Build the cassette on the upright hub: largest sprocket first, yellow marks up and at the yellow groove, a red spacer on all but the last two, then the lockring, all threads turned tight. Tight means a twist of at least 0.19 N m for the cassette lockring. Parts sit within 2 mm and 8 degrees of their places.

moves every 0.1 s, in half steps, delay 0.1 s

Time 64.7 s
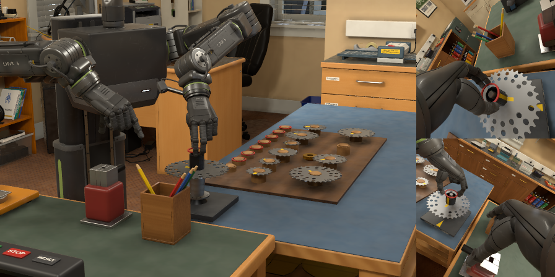C515 R453590593513595527590500457059t512489603i513586605m505537562r492534555l482532550e359554622 L493605613500600500480500598038t513487605i520436606m505436605r492466555l482467549e523541701

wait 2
L499500504
hold
L499504504
L499506504
L499508504
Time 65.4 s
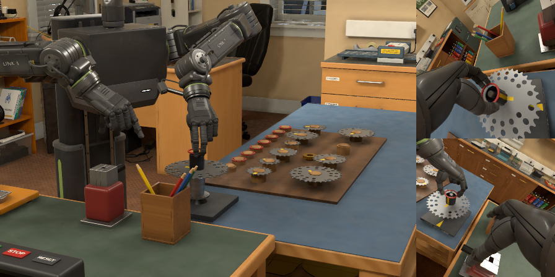C515 R453590593513595527590500457059t512489603i513586605m505537562r492534555l482532550e359554622 L493606613500600500480500598038t513487605i520436606m505436605r492466555l482467549e523541701

L499510504
L499512502
L501516502
L501518502
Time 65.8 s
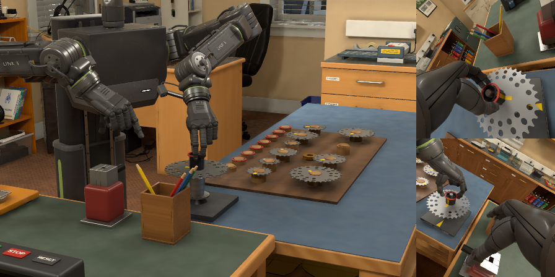C515 R453590593513595527590500457059t512489603i513586605m505537562r492534555l482532550e359554622 L493608613500600500480500598038t513487605i520436606m505436605r492466555l482467549e523543701

L501522504
L501526504
L499528504
L499524504
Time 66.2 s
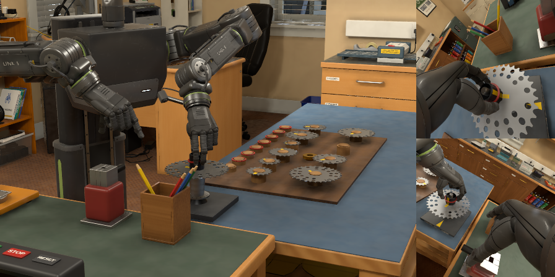C515 R453590593513595527590500457059t512489603i513586605m505537562r492534555l482532550e359554622 L493612613500600500480500598038t513487605i520436606m505436605r492466555l482467549e523544701

L499518504
hold
hold
L499502504t500498500
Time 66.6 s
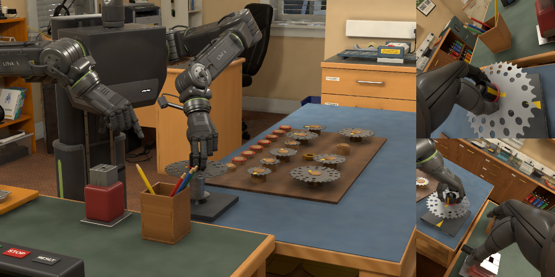C515 R453590593513595527590500457059t512489603i513586605m505537562r492534555l482532550e359554622 L493614613500600500480500598038t513487605i520436606m505436605r492466555l482467549e523546700

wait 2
L501500502t500499500i500501500
L501496502500498500500
L501486502t500501500i500499500m500499500
L499470502t500502500i500498500m500498500
L499448504t500502500i500498500m500497500e496472507
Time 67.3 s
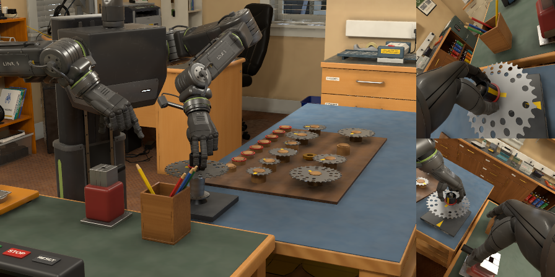C515 R453590592513595527590500457059t512489603i513586605m505537562r492534555l482532550e359554622 L493614613500600500479500598039t513487605i520435606m505436605r492466555l482467549e523546700

L499432504t500503500i500497500m500497500e494464509
L501422504t500506500i500493500m500494500
L499424504t500505500r500500501l500500501
L499444504i500496500
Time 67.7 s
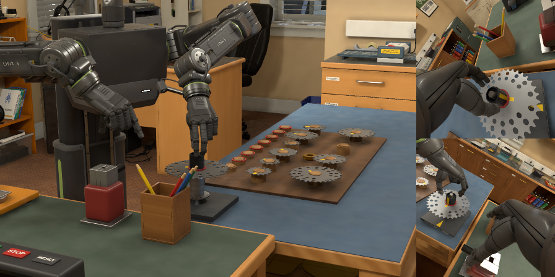C515 R453590593513595527590500457059t512489603i513586605m505537562r492534555l482532550e359554622 L493603613500600500479500598048t513491605i520430606m505431605r492466555l482467549e523541702

L501468504t500501500
Ll501500500
hold
hold
